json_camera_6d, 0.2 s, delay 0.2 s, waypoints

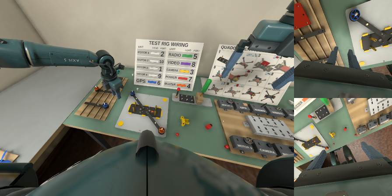R 285 -55 270, 1 67 74, 90 31 -29, 110. L -171 -16 552, 0 66 75, 75 50 -44, 32. Base. Head 0 48. Camera 478, 0 -67 -74
{"right": {"position": [0.285, -0.055, 0.270], "rotation": [0.427, -0.674, 0.602, 0.904, 0.313, -0.291], "gripper": 0.110}, "left": {"position": [-0.171, -0.016, 0.552], "rotation": [0.667, -0.559, 0.493, 0.745, 0.502, -0.438], "gripper": 0.032}, "base": [0.000, 0.000, 0.000], "head": [0.001, 0.837]}

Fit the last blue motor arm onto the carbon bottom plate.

{"right": {"position": [0.284, -0.055, 0.269], "rotation": [0.423, -0.676, 0.603, 0.906, 0.309, -0.289], "gripper": 0.110}, "left": {"position": [-0.219, -0.012, 0.544], "rotation": [-0.060, -0.745, 0.665, 0.998, -0.042, 0.042], "gripper": 0.032}, "base": [0.000, 0.000, 0.000], "head": [-0.001, 0.833]}
